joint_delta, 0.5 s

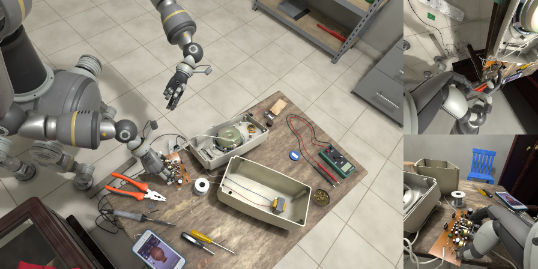R joints 23 12 -12 99 -30 -48 101, 607 -223 20, 46 26 -85, 51 -86 1, 59, tips 12 5 105, 21 77 105, 5 75 106, -8 36 48, -18 34 43. L joints 77 32 -74 80 -58 53 -82, 587 -40 150, -15 -97 19, 24 15 96, 40, tips 12 -13 104, 20 -65 105, 5 -65 105, -8 -33 55, -18 -33 50. Torso joints 101. Camera 669 -588 853, 4 53 -85, 98 13 12

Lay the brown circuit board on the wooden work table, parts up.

R501498501493497505502485t503533494i498483499m500483497r500500500l500500500 L500500500499500500500499t500500500i500501500m500501500r500500499l500500500
